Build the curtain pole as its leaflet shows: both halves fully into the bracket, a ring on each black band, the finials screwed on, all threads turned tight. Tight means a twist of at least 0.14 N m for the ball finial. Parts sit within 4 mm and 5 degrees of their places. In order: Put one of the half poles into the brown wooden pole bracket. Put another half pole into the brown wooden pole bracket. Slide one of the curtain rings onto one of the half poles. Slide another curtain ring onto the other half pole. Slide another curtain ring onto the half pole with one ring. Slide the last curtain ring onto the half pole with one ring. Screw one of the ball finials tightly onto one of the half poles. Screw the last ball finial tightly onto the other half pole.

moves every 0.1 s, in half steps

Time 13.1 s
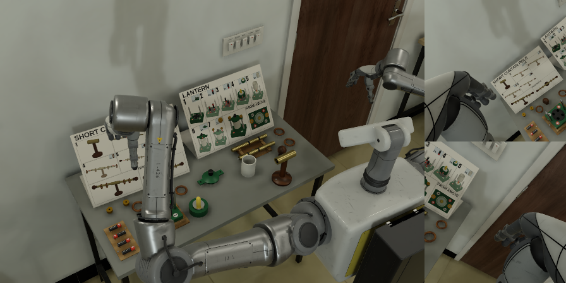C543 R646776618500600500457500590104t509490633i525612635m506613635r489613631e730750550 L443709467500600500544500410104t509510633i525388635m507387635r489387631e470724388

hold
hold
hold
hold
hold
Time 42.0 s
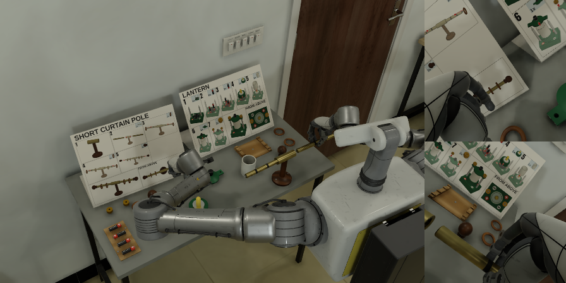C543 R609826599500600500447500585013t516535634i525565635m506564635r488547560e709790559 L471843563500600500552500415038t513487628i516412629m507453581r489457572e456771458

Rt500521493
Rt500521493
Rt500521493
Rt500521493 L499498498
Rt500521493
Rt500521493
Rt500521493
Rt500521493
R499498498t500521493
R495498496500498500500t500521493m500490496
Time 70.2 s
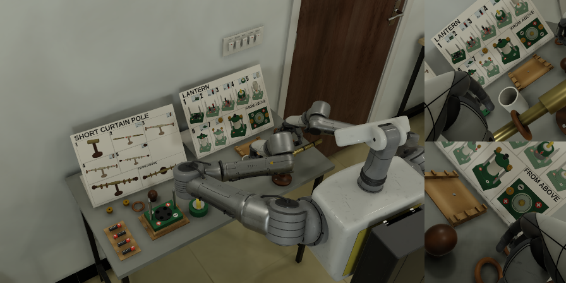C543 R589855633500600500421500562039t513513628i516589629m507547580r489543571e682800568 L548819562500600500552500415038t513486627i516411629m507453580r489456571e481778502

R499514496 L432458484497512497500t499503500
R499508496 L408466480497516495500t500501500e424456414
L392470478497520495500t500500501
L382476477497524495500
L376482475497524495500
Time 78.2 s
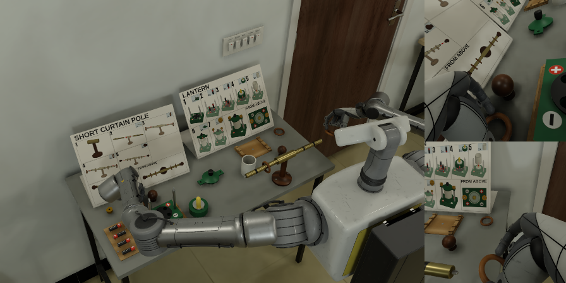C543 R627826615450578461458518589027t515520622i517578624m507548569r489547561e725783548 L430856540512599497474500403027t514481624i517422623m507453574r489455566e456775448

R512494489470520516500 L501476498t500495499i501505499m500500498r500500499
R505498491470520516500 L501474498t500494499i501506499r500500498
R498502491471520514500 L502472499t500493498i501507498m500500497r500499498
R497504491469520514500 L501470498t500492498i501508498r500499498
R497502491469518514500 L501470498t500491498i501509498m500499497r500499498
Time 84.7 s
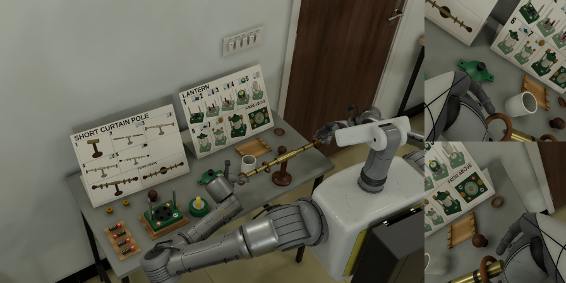C543 R611828602423542452477552582030t514518623i517580624m507549568r489546561e723792545 L528828551577542548564448443028t514481623i517423623m507452568r489454560e463796434

Rt498493507i499509506m500500506r500499506
Rt499494504i500506505m500500506r500499506
Rt500498500m500499506r500499505
Rt500499500m500499505r500498504
Rt500501500r500499503
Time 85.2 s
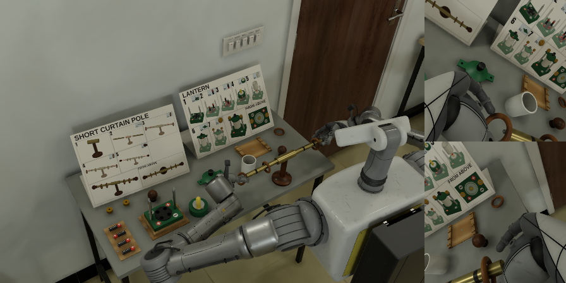C543 R611828602423542452477552582041t513511629i516590631m507547578r489544570e723792545 L528828551577542548564448443028t514481623i517423623m507452568r489454560e463796434

Rt500501500m500500502
hold
R502498499m500500502
R510496503
R515496507
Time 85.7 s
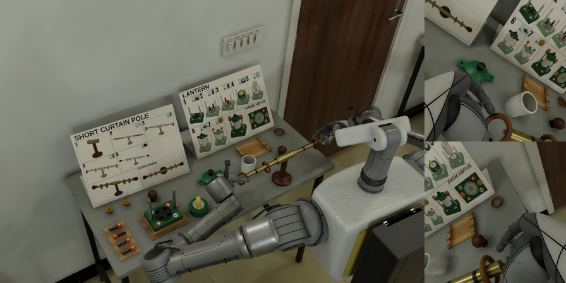C543 R612828603423542452477552582040t513512629i516590631m507547581r489543571e723791545 L528828551577542548564448443028t514481623i517423623m507452568r489454560e463796434

R516496509
R511496505m500500499
R506496502
hold
hold
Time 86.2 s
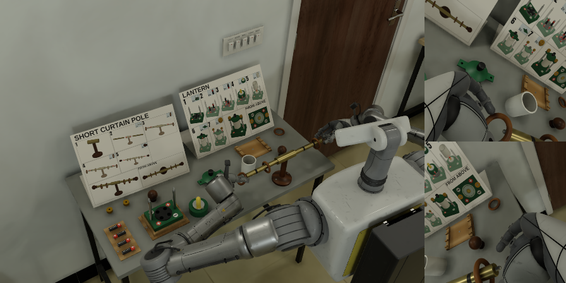C543 R614828604423542452477552582040t513512629i516590631m507547580r489543571e724790545 L528828551577542548564448443028t514481623i517423623m507452568r489454560e463796434

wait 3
R499498498
hold
hold
R499498498
hold
Rt500502498i500498498
R501498498505498497500t501505495i500495495
R501496498512496495500t502508493i501492493
R499496496517494491500t502510495i501490495
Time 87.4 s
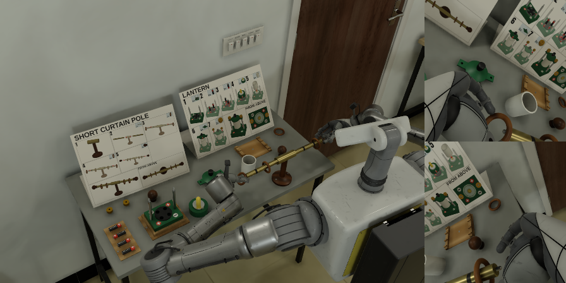C543 R614828604425545453477549584033t514517624i516584626m507547580r489543571e724790545 L528828551577542548564448443028t514481623i517423623m507452568r489454560e463796434

R499496496522492488500t502509498i501490498
R499496496530490484500i500494500
R499498496534488479500i501495500
R497496495539484474500t500503500i500497500
R497496495542480471500t501504500
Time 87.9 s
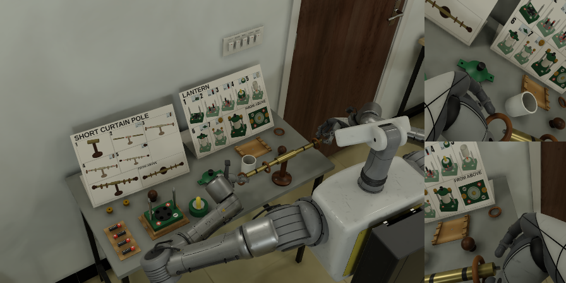C543 R615828604439568461474530592018t516526622i518574624m507547580r489543571e724787546 L528828551577542548564448443028t514481623i517423623m507452568r489454560e463796434

R495496494541478468500t500499499i501495499r500500499
R496498493540478466500t500501500i500499500r500500499
R495498494540478464500t500501500r500500501
R496500493538478464500r500500501
R494498492534480464500
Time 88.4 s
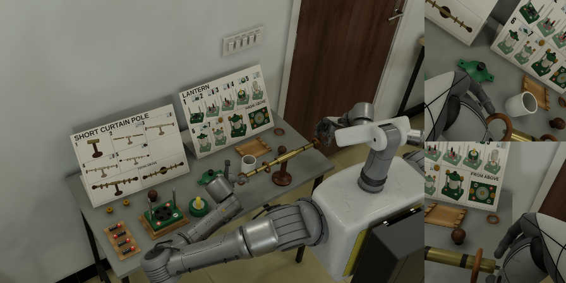C543 R615829604470594481461506592015t516528622i518572624m507547580r489543572e721786551 L528828551577542548564448443028t514481623i517423623m507452568r489454560e463796434

R495500494529480467500
R495500494522482469500
R495500494518486474500
R492500491513490479500
R487500488508492486500
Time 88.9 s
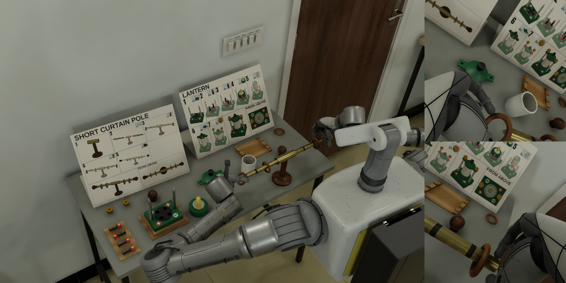C543 R615830603496600498449500586015t516529622i518572624m507547580r489543572e715786557 L528828551577542548564448443028t514481623i517423623m507452568r489454560e463796434

R478498483504496493500
R469498478
R466498475
R464496474
R466496475e468514517
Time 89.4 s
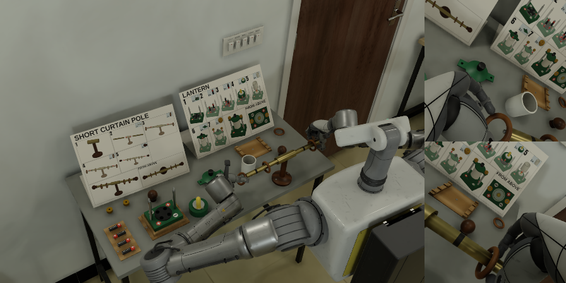C543 R607830599500600500448500585015t516529622i518572624m507547580r489543572e708791560 L528828551577542548564448443028t514481623i517423623m507452568r489454560e463796434

R466498475
R466498475
R468498476
R476496482
R483498487
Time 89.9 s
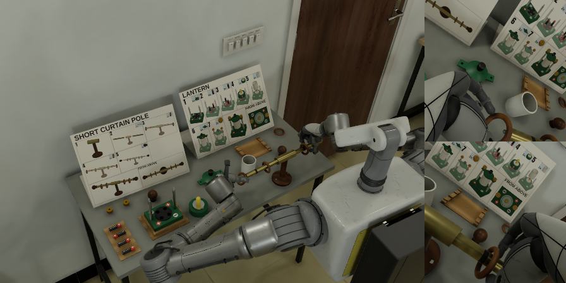C543 R599829593500600500448500585015t516529622i518572624m507547580r489543572e700794563 L528828551577542548564448443028t514481623i517423623m507452568r489454560e463797434

R488498490 L501498498
R490498493
hold
hold
hold
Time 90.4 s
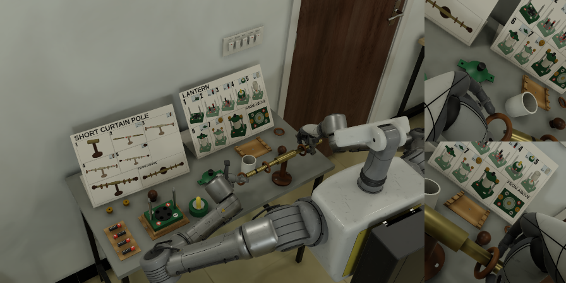C543 R596829592500600500448500585015t516529622i518572624m507547580r489543572e698796564 L528828551577542548564448443028t514481623i517423623m507452568r489454560e463796434

hold
hold
R502498499
hold
hold
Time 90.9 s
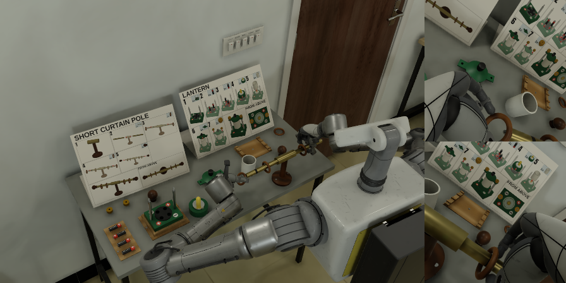C543 R597829592500600500448500585015t516529622i518572624m507547580r489543572e698796564 L528828551577542548564448443028t514481623i517423623m507452568r489454560e463796434

hold
R508496502t500497500i500503500 L508498502502498499500
R513492506t499493500i499507500 L517498507503496497500
R513478506t499490500i499510500 L523498513
R510462503t498489503i499511503 L527498514
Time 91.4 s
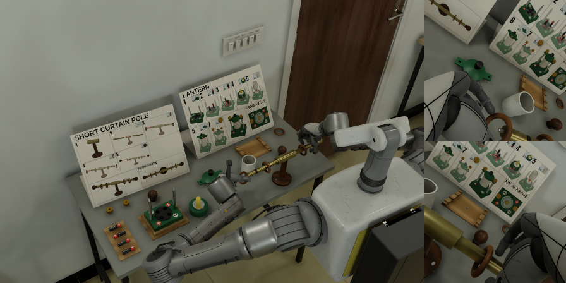C543 R599828593500600499448500585024t515523622i517579624m507547580r489543572e700794564 L530828552577540549564448443028t514481623i517423623m507452568r489454560e465800436

R505446506501496498500t498490505i499510505 L527498514
R503440509501492498500 L525498514
R500446521499484498500t499495503 L520500510
R501458532497476497500 L515500507
R499468546498468499500 L510500503
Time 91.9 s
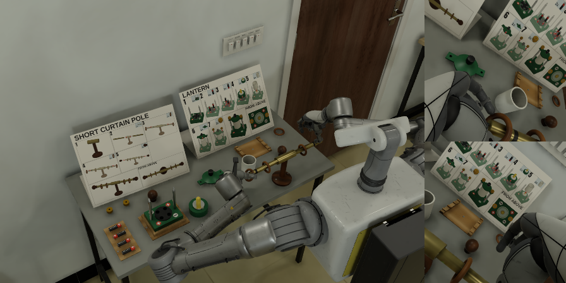C543 R599815598502600499439502579039t513512628i516589629m507547580r489543572e701784568 L536828556577540549564448443028t514481623i517423623m507452568r489454560e467805441

R493478558498462499500t500501500
R483502576498460499500
R470524591499462502500
R463550595501468502500
R461564595501474502500
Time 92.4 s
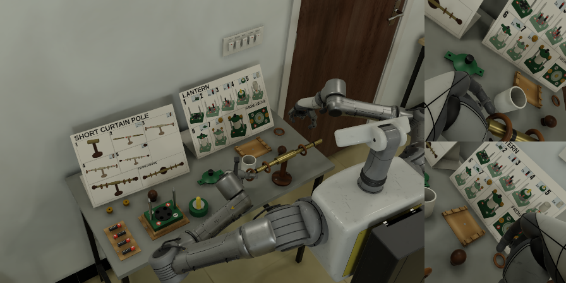C543 R594818618503600498417504555038t513513628i516589629m507547580r489543572e695779573 L536828556577541549564448443028t514481623i517423623m507452568r489454560e468805442

R460572590501476502500
R458572590503478503500
R461568582503480503500
R465562575503484503500
R471552562505486504500
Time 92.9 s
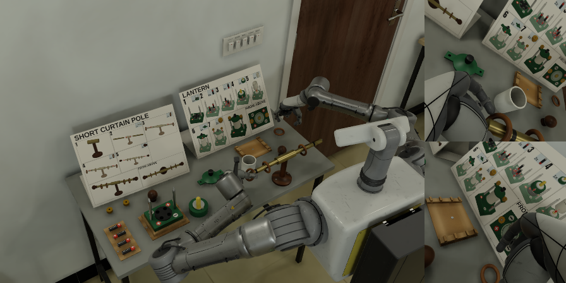C543 R584836641501600498407502538038t513513628i516589629m507547580r489543572e675784578 L536828556577541549564448443028t514481623i517423623m507452568r489454560e468805442

R477542549506488502500
R485532537504492501500
R488522526502494501500 L501498498
R495512511
hold
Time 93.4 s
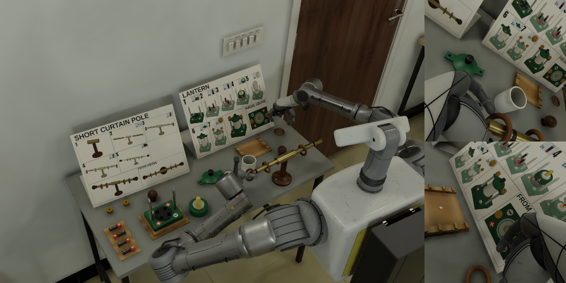C543 R580843650500600499405500531038t513513628i516589629m507547580r489543572e663785580 L536828556577541549564448443028t514481623i517423623m507452568r489454560e468805442

hold
hold
hold
R501514498 Lt501495499i500505498
R501528498502500501500 Lt500499500i500501500
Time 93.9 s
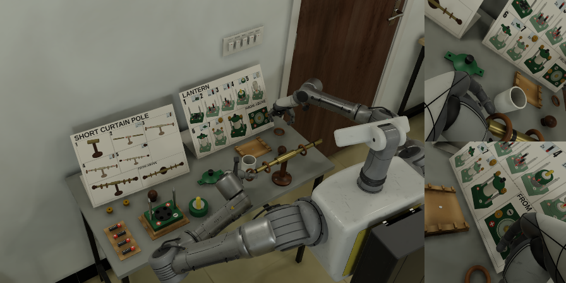C543 R580844650500600500405500531038t513513628i516589629m507547580r489543572e663786580 L536828556577540549564448443028t514481623i517423623m507452568r489454560e468805442

R501540498 Lt500501501i500499500
R501544498 L501498498
R501542496 L495498494t500502502i500498500e492488498
R501532496 L488496490t499505504i499492503m500501505r500502505
R501522496 L485496487t498508507i499490506m500502508r500501506
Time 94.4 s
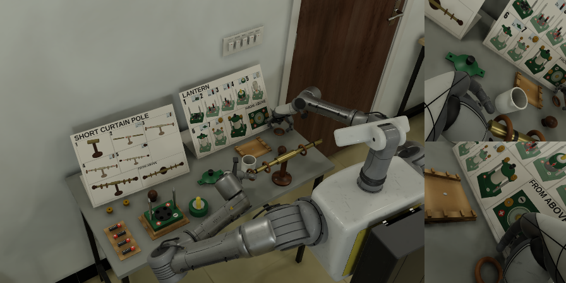C543 R580855650500600500405500531038t513513628i516589629m507547580r489543572e660790578 L535828555577541549564448443031t514484626i517420624m507452569r489454561e467803441

R501516496 L487496488t498508505i499491506m500501509r500501506
R501508498 Lt499503502i500495504m500500507r500501506
L499498498t500501500
Lt500500499r500501504
Lt500498498m500500501
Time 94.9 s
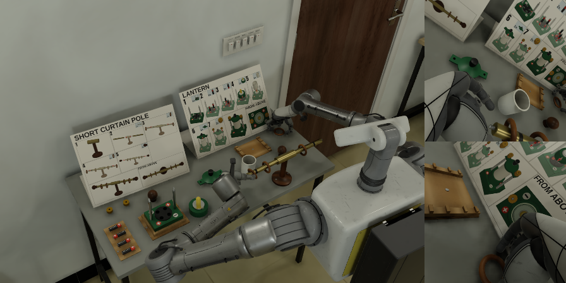C543 R579857650500600500405500531039t513513628i516589629m507547580r489543572e659792578 L533828554577540549564448443042t512490630i516410630m507453579r489456570e466802439

Lm500500501
hold
hold
hold
hold
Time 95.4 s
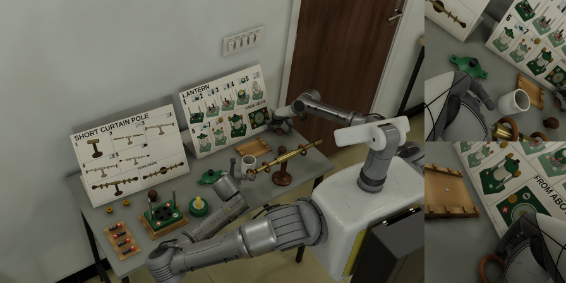C543 R579857650500600500405500531039t513513628i516589629m507547580r489543572e659792578 L533828554577540549564448443040t513488629i516410630m507453580r489456571e466802439

hold
hold
hold
hold
hold
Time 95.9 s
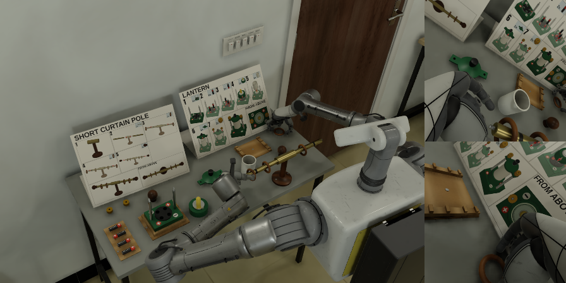C543 R579857650500600500405500531038t513513628i516589629m507547580r489543572e659792578 L533828554577540549564448443040t513488629i516410630m507453580r489456571e466802439

hold
hold
hold
hold
R502500499t500502498i500497498 L501498498500502506500t501498498i500502498
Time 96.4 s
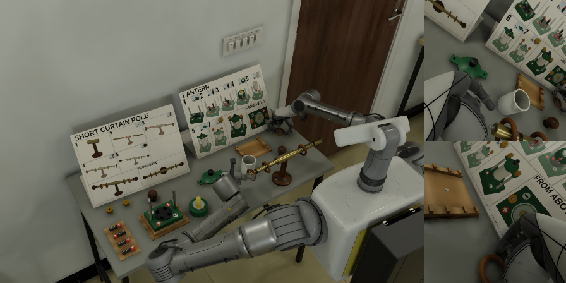C543 R579857650500600500405500531038t513513628i516589629m507547580r489543572e659792578 L533828554577540549564448443040t513488629i516410630m507453580r489456571e466802439

R502504499t501505495i500494495 L501498498500504513500t502494494i500506494
R501506498 L502496499500506521500t502491494i500509494
R501506496i501496497 L502496499498508527500t502490496i501510496
Rt501502498i501496499 L504496499496510532500t501492499i501510499
L504498499497512539500i501506499
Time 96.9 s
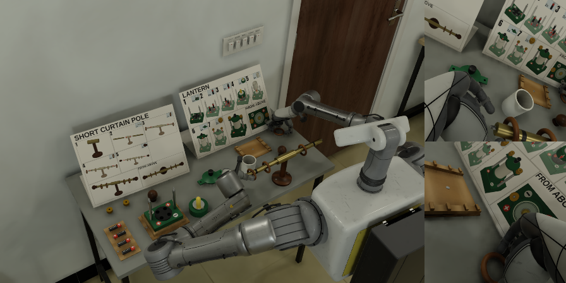C543 R580859650500600500405500531030t514518623i517582624m507547580r489543572e659792577 L533828554570555545569460440022t515477622i517423624m507453580r489456571e464799444

Rt500501501i500501500 L504496499494516546500t500497500i500505500e488466559
Rt499502503i500498499m500500499r500500499 L506496500491520550500t500497500
Rt499503503i500497499m500500497r500500497 L506496502486520552500t500499500i500501500
Rt500504501i501494499m500500496 L508498500484522554500t500500499i501504499m500500499r500500499
Rt500505498r500500497 L508498500482522553500t500498500i500501500m500500501r500501500
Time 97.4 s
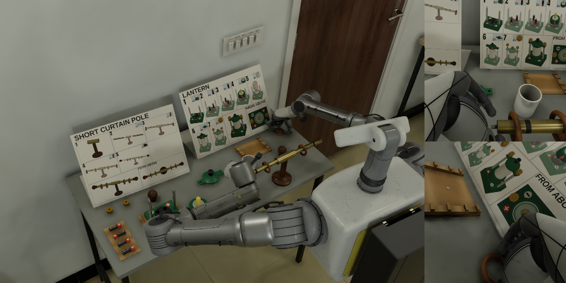C543 R580858650500600500405500531028t514519625i517580623m507547577r489544569e659792577 L533829553545584529570486430017t516473622i518428624m507453580r489456571e463790461

Rt500505498m500500497r500500497 L508498502481522551500m500500501e509456586
R501494498t500505498i500496499 L508498502480522546500m500500501r500500501e514456584
R501484498t500505499m500500498r500501498 L508500500479520542500e517462576
R501478498t500504499 L506500500481518536500e520470567
R501474498t500505499i501495499m500500499r500501499 L506498500482514530500
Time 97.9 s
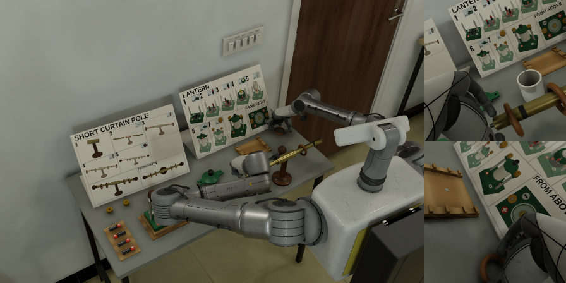C543 R580856650500600500405500531027t515520623i517579623m507547574r489544566e660791578 L533830553512599508559500419015t516471623i518428624m507453581r489457572e467781480

R501472496t500506499i501494499m500500498r500501498 L508498500485512523500
R501470496t500507498i501493498e502482509 L511500503489508515500
R499468496t500508498i501492498m500501497r500501498 L520500510495504509500
R499468498t500509498i501491498r500501498 L527498514499502504500
R501480498t500510498i501489497m500501497r500501498 L525498514
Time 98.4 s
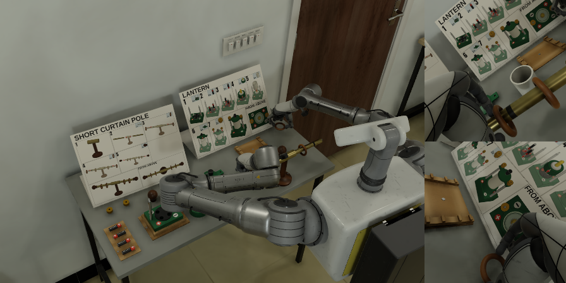C543 R580849650500600501405500531027t515520623i517579623m507548571r489546563e662788579 L537830555500600500554500416015t516471623i518428624m507453581r489457572e472779490

Rt501511498r500501498 L520498510
Rt501511498m500500498r500500498 L513498506
Rt501511498 L510498503e505492512
R499496496t501511498 Le502494507
Rt501511498 L502498499
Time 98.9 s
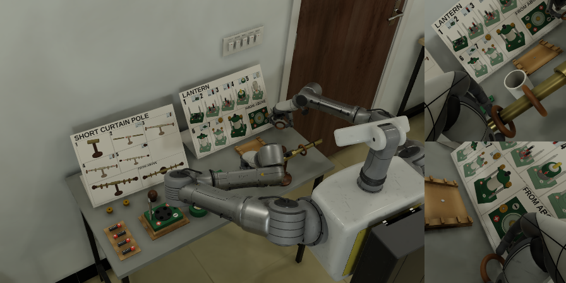C543 R580849650500600500405500531027t515520623i517579624m507548568r489546561e663787579 L540830557500600500554500416015t516471623i518428624m507453581r489457572e475779494

Rt501511498i502489497 L501498498
Rt501511498
Rt501511498
Rt500511498
R499498498t500511498
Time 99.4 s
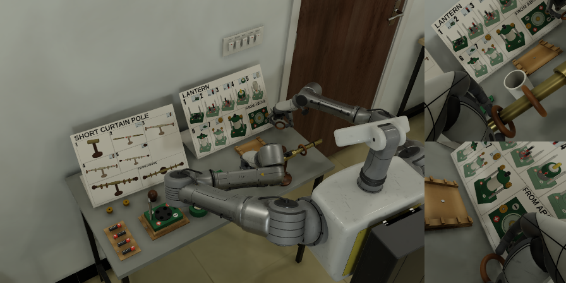C543 R580849650500600500405500531027t515520623i517579624m507548568r489546561e663787579 L540830557500600500554500416015t516471623i518428624m507453581r489457572e475779494

Rt500511498
R499496496t500511498
R499496496t501511498
Rt501511498
Rt501511498
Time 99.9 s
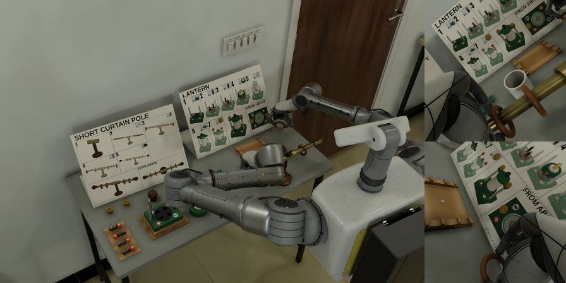C543 R579848650500600500405500531027t515520623i517579624m507548568r489546561e663787579 L540830557500600500554500416015t516471623i518428624m507453581r489457572e475779494

R506494494498502501500t501511498 L497498495t500502500i500497500
R516488488495506503500 L490496491t499506500i499493500
R532482483491512503500 L488486490
R545476476488518507500 L492474493
R555472469483522509500 L497462495
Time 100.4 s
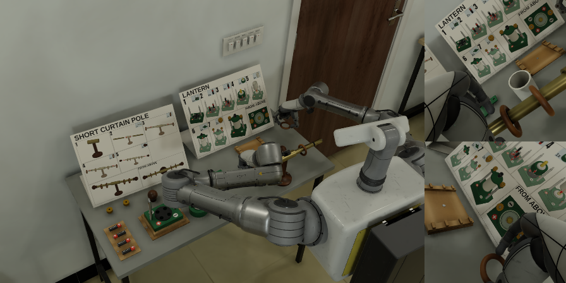C543 R585845647497600495408499539027t515520623i517579624m507548568r489546561e671787578 L538827556500600500554500416023t515477623i517421624m507453581r489457572e473778492

R565468463480524511500 L497452495
R572466461476526511500 L497452497
R574464462475526513500 L497460497e494470505
R572464461475526513500 L499476498
R573464459474526511500 L499486498
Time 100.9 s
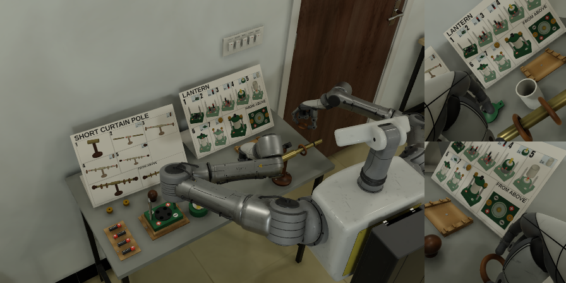C543 R604836636481595477420499561027t515520623i517579624m507548568r489546561e694786571 L538817556500600500554500416024t515477623i517421624m507453581r489457572e472772493

R571466459474526511500
R568466460474526511500e570472469
R564470463474526511500
R556472467472526510500
R547478468471524512500 L499500498
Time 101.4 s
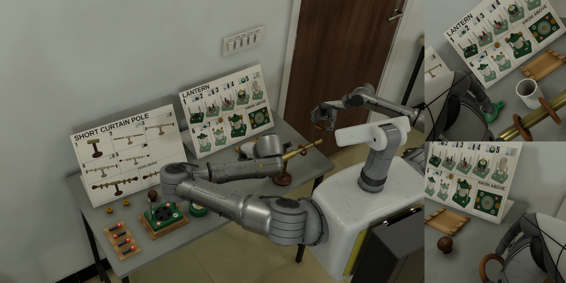C543 R619828626465586462437508577027t515520623i517578624m507548568r489546561e712779562 L538817555500600500554500416024t515477623i517421624m507453581r489457572e472771493

R538482470473524513500
R530488471474524511500
R520492475472524510500
R513496477472524510500
R508498480474524511500
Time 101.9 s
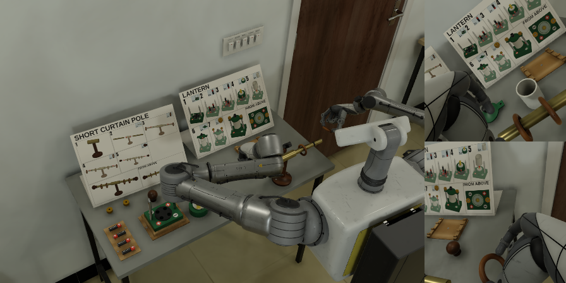C543 R625826620448571453453522586027t515520623i517578624m507548568r489546561e721776555 L538817556500600500554500416024t515477623i517421624m507453581r489457572e472771493

R504500478472524508500
R503502478472524510500
R504502478472524510500
R504502478472522508500
R504500478474522509500
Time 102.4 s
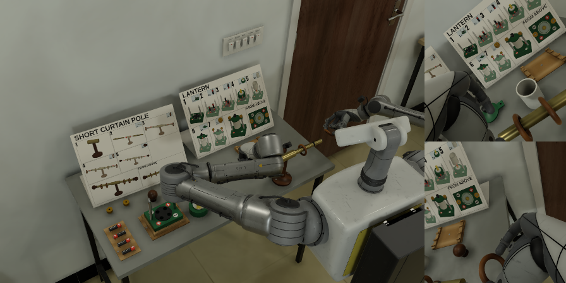C543 R625826614432554450469540586027t515520623i517578624m507548568r489546561e725775551 L538817556500600500554500416024t515477623i517421624m507453581r489457572e472771493

R503502478474520509500
R496502478479518508500
R483504474484514506500
R475506472489508503500
R472504475
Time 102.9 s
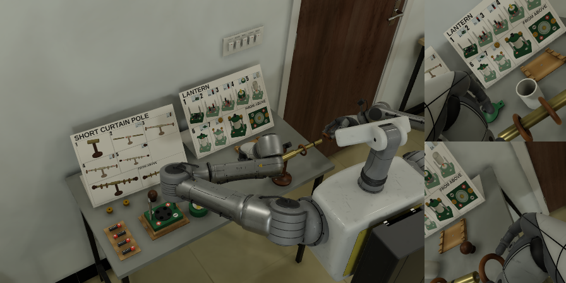C543 R622827609423542452477552582027t515520623i517578624m507548568r489546561e728775548 L538817555500600500554500416024t515477623i517421624m507453581r489457572e472771493

R478502483
R488500490
hold
hold
Li500499501
Lt499506506i501491507m499499512
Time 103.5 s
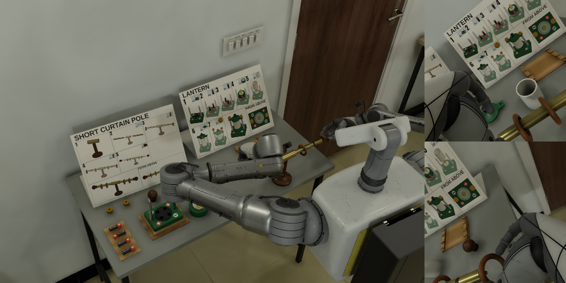C543 R620828607423542452477552582027t515520623i517578624m507548568r489546561e727775549 L538817556500600500554500416024t515477623i517420625m507453581r489457572e472771493

Lt496517511i504479511m498489533
Lt495528510i507472509m499459550
Lt495525505i507481505m500444542
Li505492501m502452520
Lt499507498i503496499m502469503
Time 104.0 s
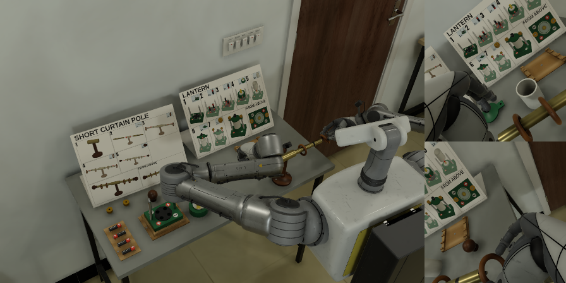C543 R620828607423542452477552582027t515520623i517578624m507548568r489546561e727775549 L538817556500600500554500416097t509508634i525391636m506398636r489457572e472771493

hold
Lm500493500
Lt500501500
R495496494i501489496 L490498497498500499500t501494501i500500499m500506500
R488496490 L473498498496502499500t502490501i500503499m500510500
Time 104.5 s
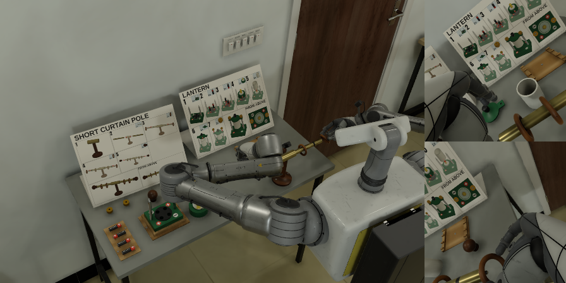C543 R620828607423542452477552582027t515520623i517578624m507548568r489546561e727775549 L537817556500600500554500416102t509509633i525392636m507389635r489457572e471771493

R479498487 L452498500494504498500t502487501i500506499m500512500
R474498482e491502510 L434498499490508499500t502489500i500506499m500511500
R473498479 L415498499488510498500t502489500i500507499m500511500
R474498482 L398498500486510498500t502489500i500509500m500511500
R476500482 L383500500485510495500t501494500i500510500m500510500
